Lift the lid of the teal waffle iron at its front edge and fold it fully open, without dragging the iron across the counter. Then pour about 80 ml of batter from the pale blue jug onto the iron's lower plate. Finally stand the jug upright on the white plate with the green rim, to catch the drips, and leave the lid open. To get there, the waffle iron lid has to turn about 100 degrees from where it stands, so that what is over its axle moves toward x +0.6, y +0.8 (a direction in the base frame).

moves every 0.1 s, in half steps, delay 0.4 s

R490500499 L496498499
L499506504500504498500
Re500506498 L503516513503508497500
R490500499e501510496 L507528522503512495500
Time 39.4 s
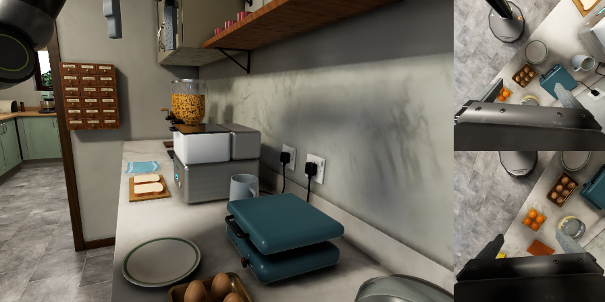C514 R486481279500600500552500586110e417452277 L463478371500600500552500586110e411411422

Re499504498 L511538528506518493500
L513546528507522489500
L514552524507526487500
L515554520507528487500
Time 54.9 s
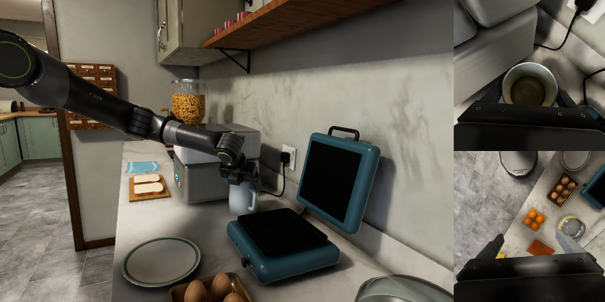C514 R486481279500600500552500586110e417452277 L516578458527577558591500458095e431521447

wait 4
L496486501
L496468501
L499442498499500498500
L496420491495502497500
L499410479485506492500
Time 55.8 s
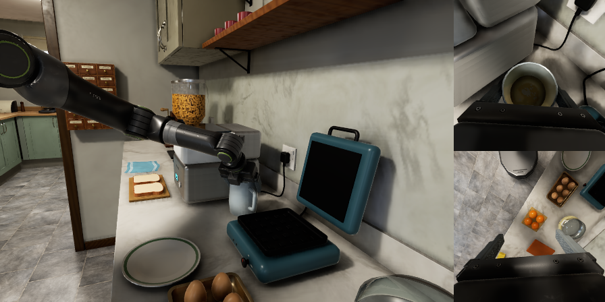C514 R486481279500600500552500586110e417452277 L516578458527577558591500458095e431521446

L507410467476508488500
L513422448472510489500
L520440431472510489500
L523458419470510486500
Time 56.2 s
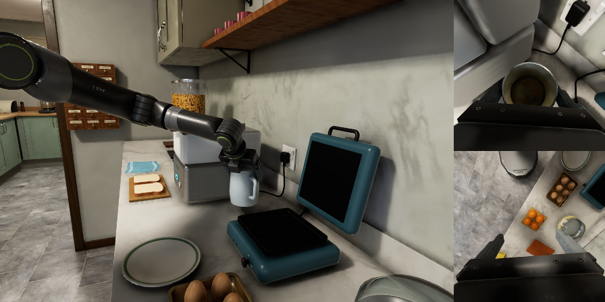C514 R487481280499600500552500586110e417452277 L516566458528579555590497457095e432511451

L524474413469510486500
L525484409469510486500
L524490407468510488500
L523494409468510488500
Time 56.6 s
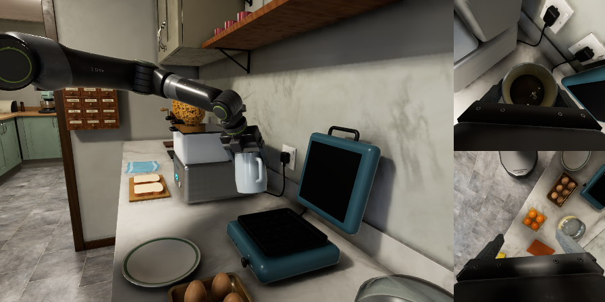C514 R486481279500600500552500586110e417452277 L520552445539586534586480453095e433487455

L523498409469510486500
L523502409469510486500
L523504411469510486500
L521504417470510488500
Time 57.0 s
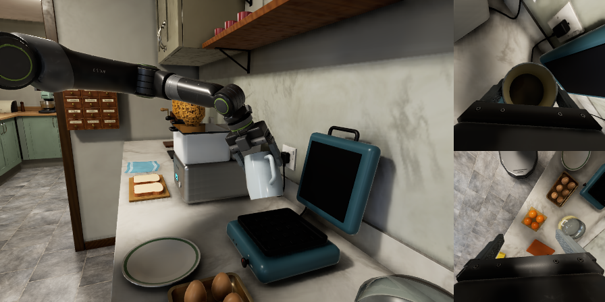C514 R486481280500600500552500586110e417452277 L527551425548587510580461454095e435490454

L517502426474510489500
L514502436480508491500
L512500445483504494500
L506498460491502496500
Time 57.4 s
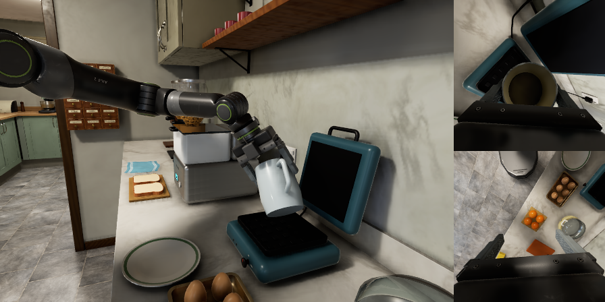C514 R486481279500600500552500586110e417452277 L533553405557581487572443460095e437504450

L503498474495502497500
L498496485
L495494495
hold
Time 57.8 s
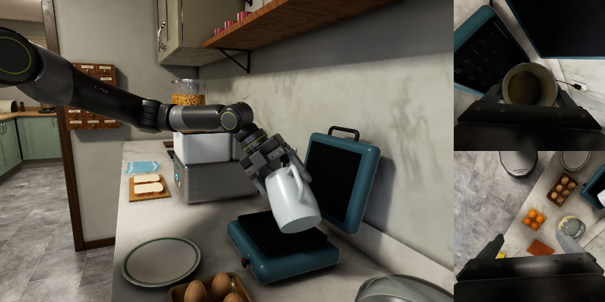C514 R487481279500600500552500586110e417452277 L538554392560576473567435465095e440516444

hold
hold
hold
hold
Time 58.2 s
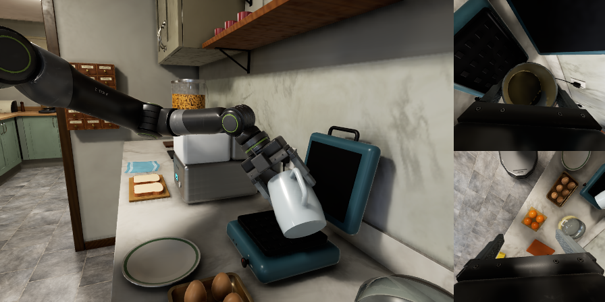C514 R487481279499600500552500586110e417452277 L538555389560575472566434465095e441519441

hold
hold
L494492500496500499500
hold
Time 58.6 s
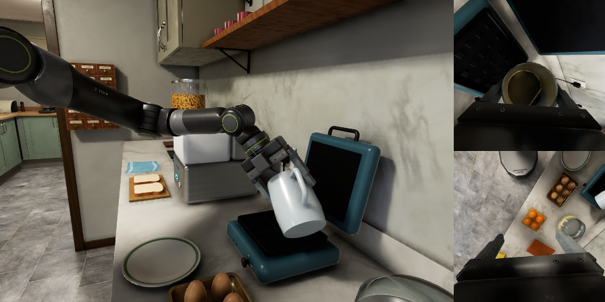C514 R487481279500600500552500586110e417452277 L538555389560575472566434465095e441519441

hold
hold
hold
hold
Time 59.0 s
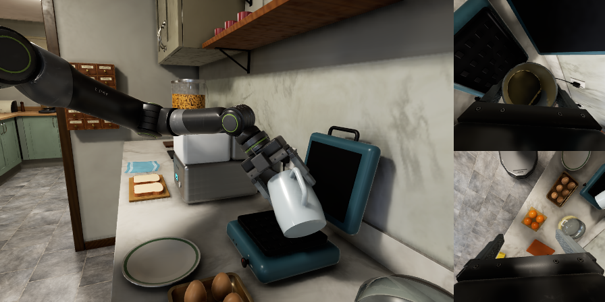C514 R487481279499600500552500586110e417452277 L538555389560575471566434465095e441519441

hold
hold
hold
hold
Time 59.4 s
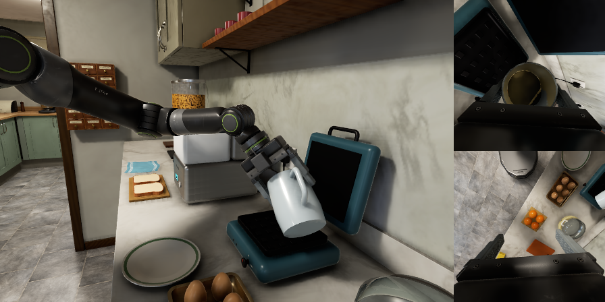C514 R487481279500600500552500586110e417452277 L538555389560575471566434465095e441518441

hold
L496494499
L496498501488500497500
L493502504480502497500
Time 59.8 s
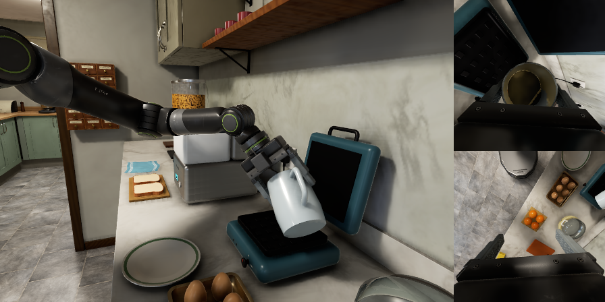C514 R487481279500600500552500586110e417452277 L538555389560575471566434465095e441519441

L492504508478502496500
L493506504479500495500
L494510500479500495500
L494510500481500495500
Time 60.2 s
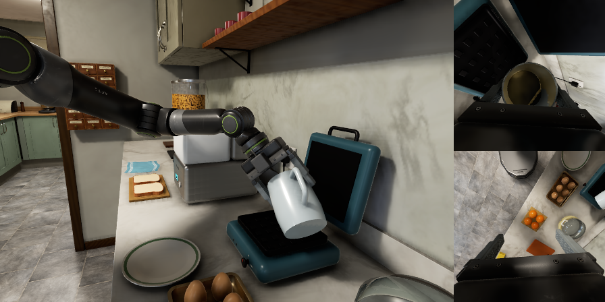C514 R487481279499600500552500586110e417452277 L538556389560573467566432469095e440518442

L496504501486500497500
L496498501490500498500
L496496501491500496500
L494496500493500496500
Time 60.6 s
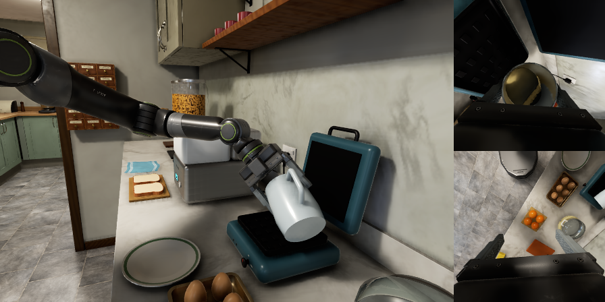C514 R486481280500600500552500586110e417452277 L538559391562565456563426479095e436518445

L494496500492500498500
L494496500492500498500
L494498500492500498500
L494498500492500498500
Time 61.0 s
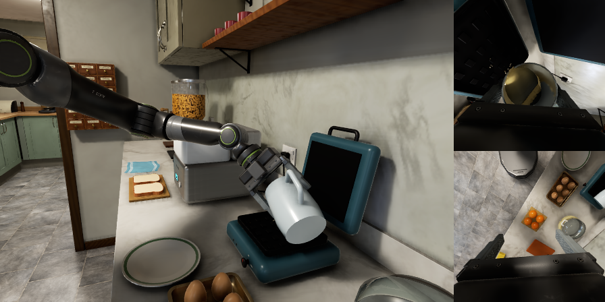C514 R487481279499600500552500586110e417452277 L538560391563561452562423484095e435520445

L494496499490500498500
L496496499490498498500
L496496501492498498500
L494496500492500498500
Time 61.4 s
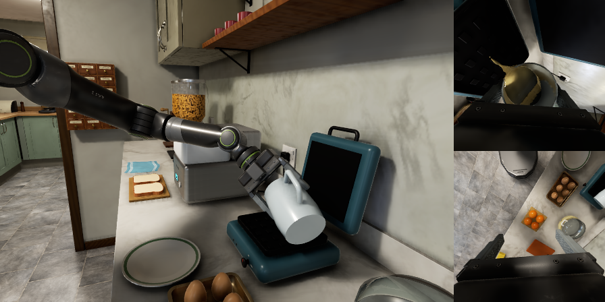C514 R486481279500600500552500586110e417452277 L538561391564558449561422488095e434520446

L494496499
L494496499496500499500
L494494499496500499500
hold
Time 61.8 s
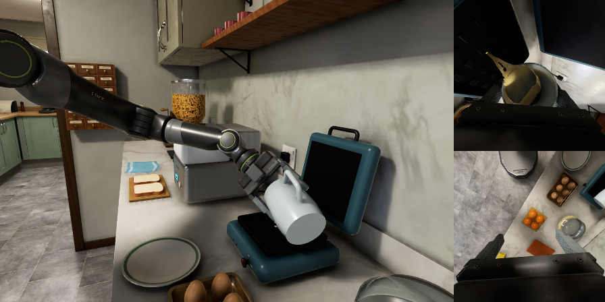C514 R486481279500600500552500586110e417452277 L538562392564555447561421492095e433521446

hold
hold
hold
hold
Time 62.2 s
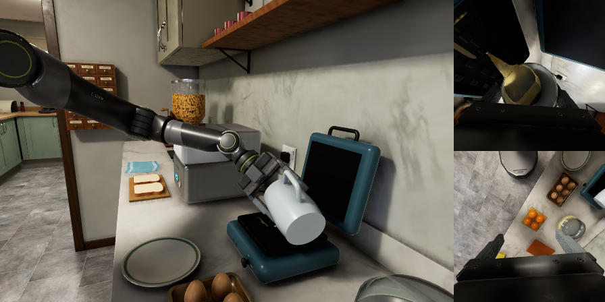C514 R486481279500600500552500586110e417452277 L538562392564553445560421494095e433522446

hold
hold
hold
hold
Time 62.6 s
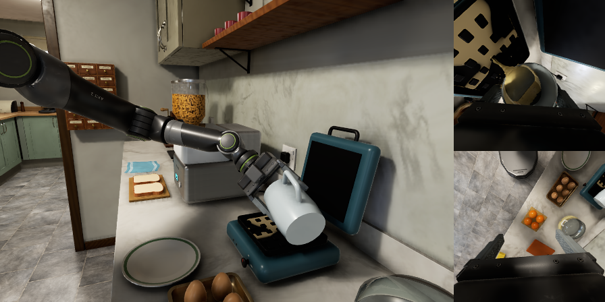C514 R486481279500600500552500586110e417452277 L538562392564554445560421494095e432522446

L495490497504500499500
L495486495510500501500
L496482493515500504500
L496480493519500505500
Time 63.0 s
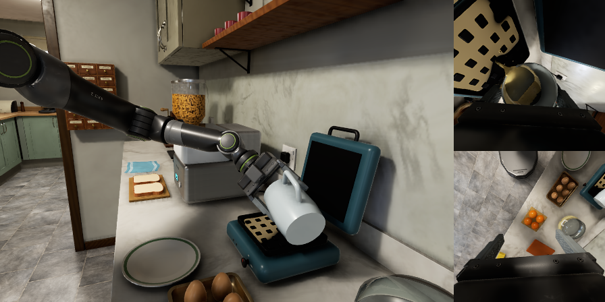C514 R486481279500600500552500586110e417452277 L538562392564554445560421494095e432522446

L498474493522500504500
L496472493522500504500
L495472495522500504500
L495476497520500503500
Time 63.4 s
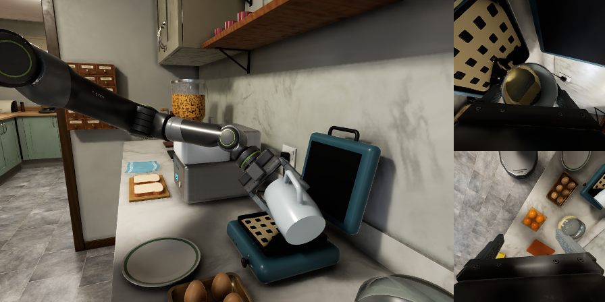C514 R486481279500600500552500586110e417452277 L538561391563561452562423485095e434520445

L495478497516500502500
L497482497510500501500
hold
hold
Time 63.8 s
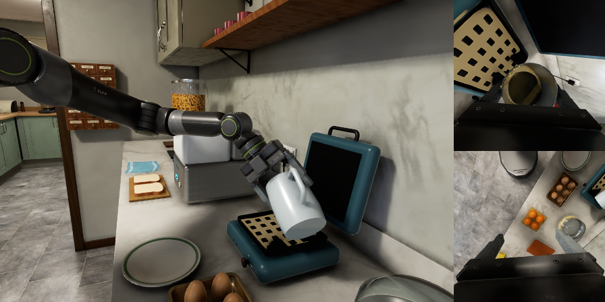C514 R486481279500600500552500586110e417452277 L538556390560571464565430471095e438518444

L494494500498500500500
hold
hold
hold
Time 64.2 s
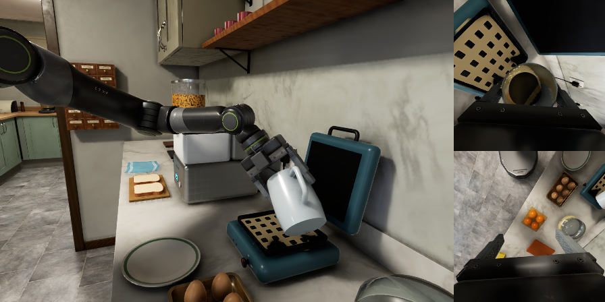C514 R487481279500600500552500586110e417452277 L538554390560574470566433466095e440517442

L497502497484504498500
L496512499470508496500
L495516505468506496500
L494518507469502494500
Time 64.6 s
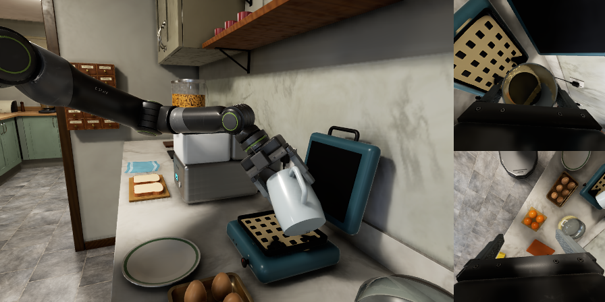C514 R486481280500600500552500586110e417452277 L538554390559575470566433466095e440517442

L493516504469500492500
L493512504471498493500
L495504503481498495500
L496498501490500498500
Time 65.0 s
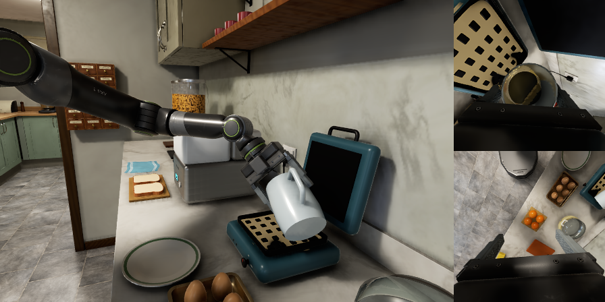C514 R486481279500600500552500586110e417452277 L538558390559566453564426477095e438518444

L494496500492500498500
L494496500492500498500
hold
L496494499
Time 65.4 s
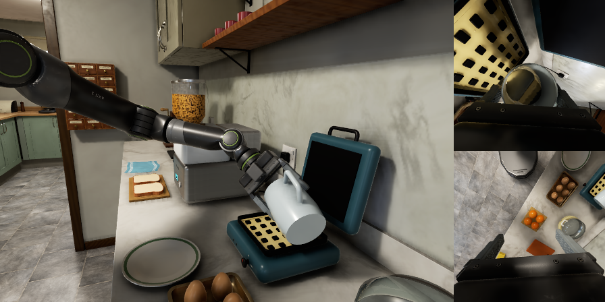C514 R486481280500600500552500586110e417452277 L538562391562554443560421490095e434521445

hold
hold
hold
hold
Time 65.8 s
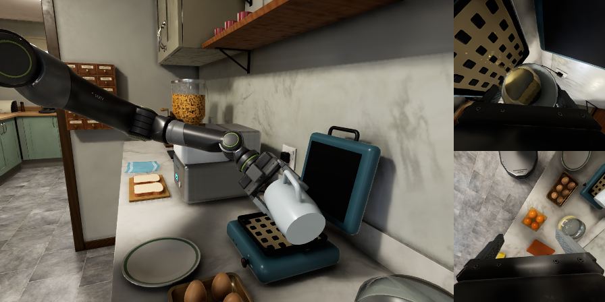C514 R486481279500600500552500586110e417452277 L538562392562552442560420493095e433522445

hold
hold
L495490497504500501500
L495486495512500503500
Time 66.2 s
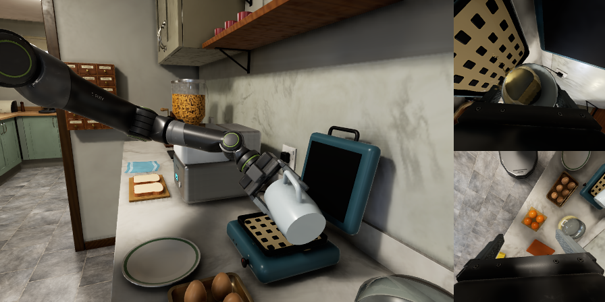C514 R486481279500600500552500586110e417452277 L538562392562552442560420493095e433522445

L496478491520500503500
L496472491530500506500
L496466491533500507500
L496464493531500506500
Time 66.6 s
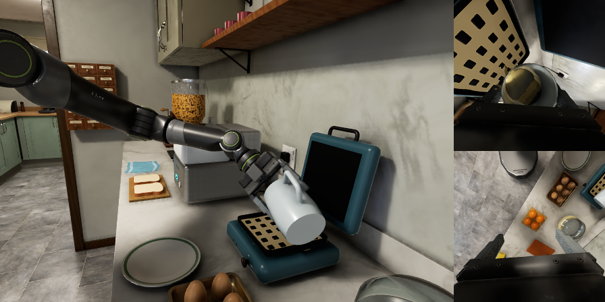C514 R486481280500600500552500586110e417452277 L538562392562555443561421490095e433521445

L495472497522500504500
L496480499512500501500
hold
hold
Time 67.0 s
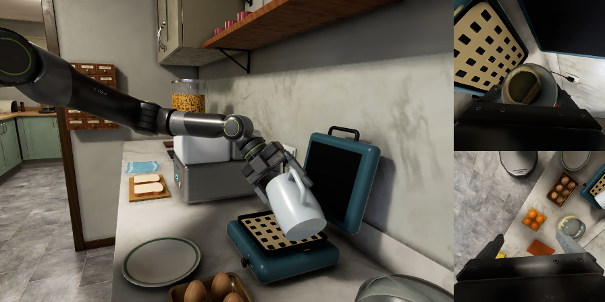C514 R486481279500600500552500586110e417452277 L538557390558570459565429472095e438518444

hold
hold
hold
hold
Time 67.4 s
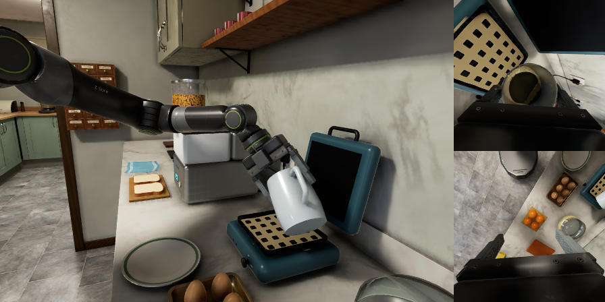C514 R486481279500600500552500586110e417452277 L538554390557575466566434465095e441516442

hold
hold
hold
L494502499484504500500
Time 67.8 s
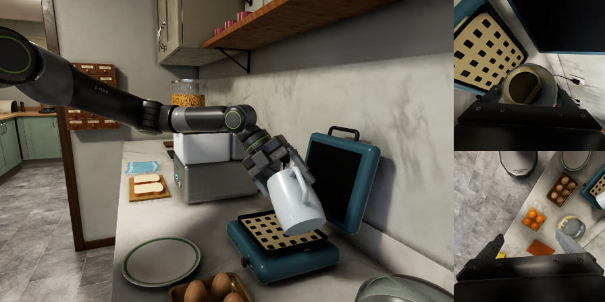C514 R486481279500600500552500586110e417452277 L538554390557575466566434465095e441516442

L492512500469508498500
L495516505464504495500
L494520507465500493500
L494520507465500491500
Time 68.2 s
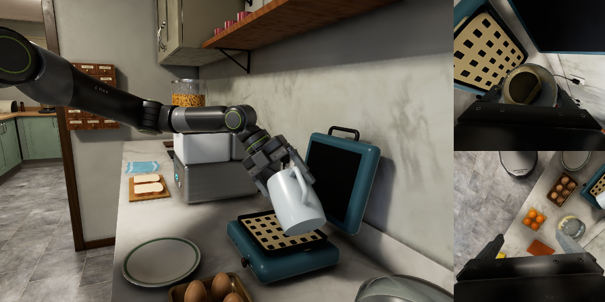C514 R486481279500600500552500586110e417452277 L538554390557574464566433466095e441517442

L495514505467500492500
L495504505477498494500
L494498500488498497500
L494498500494500499500
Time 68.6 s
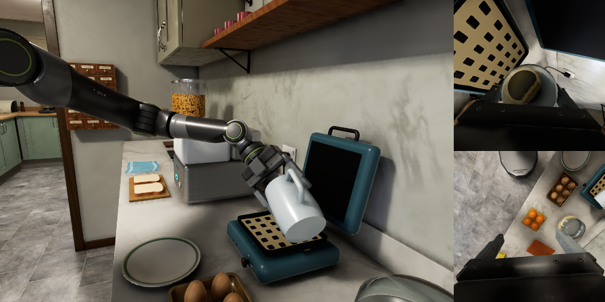C514 R486481280500600500552500586110e417452277 L538559390557562446563425481095e436519444

L494496499494500499500
hold
hold
hold
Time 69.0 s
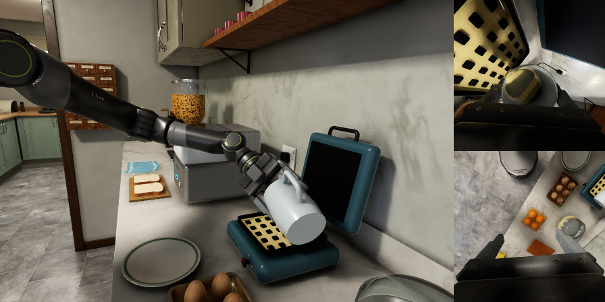C514 R486481279500600500552500586110e417452277 L538562392560550437560420494095e434522444

hold
hold
hold
L497490497502502500500
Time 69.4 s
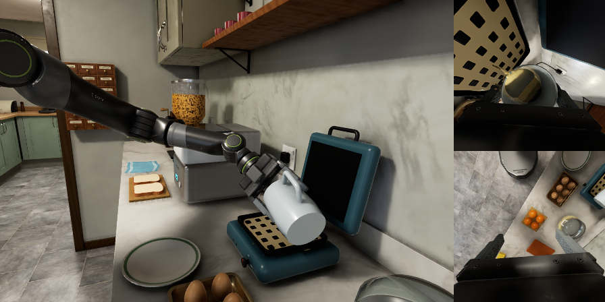C514 R486481279500600500552500586110e417452277 L538563392560549437560420495095e433523444

L497486497510502502500
L495482495518500503500
L496478493522500504500
L496476491524500504500
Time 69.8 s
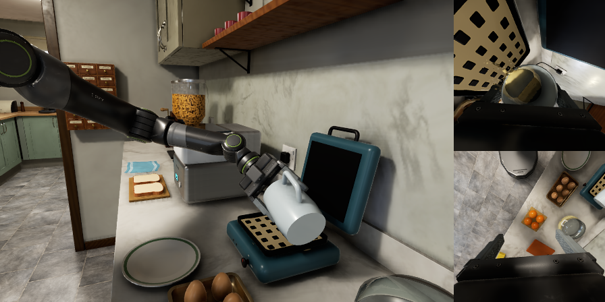C514 R486481279500600500552500586110e417452277 L538563392560549437560420495095e433523444

L496474493524500504500
L495472495524500504500
L497470495522500504500
L497476497515498504500
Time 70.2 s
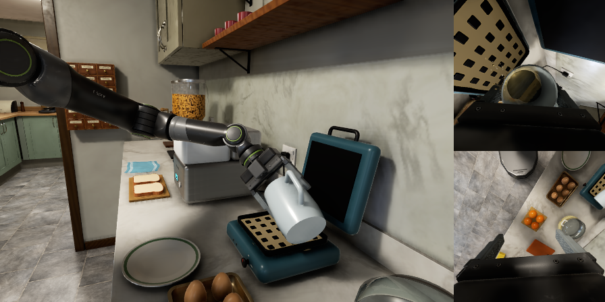C514 R486481279500600500552500586110e417452277 L538560391557561445563424482095e436520445

L494484499510500502500
L494488499504500499500
hold
hold
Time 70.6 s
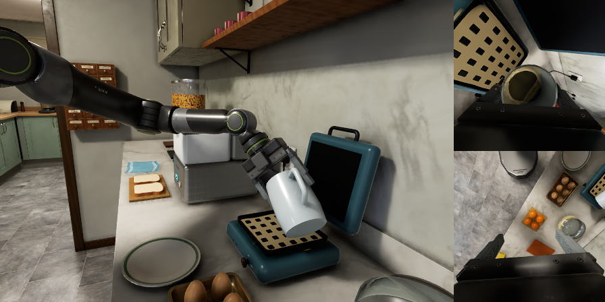C514 R486481279500600500552500586110e417452277 L538555390555572458566432468095e440516443

hold
hold
hold
L495494497
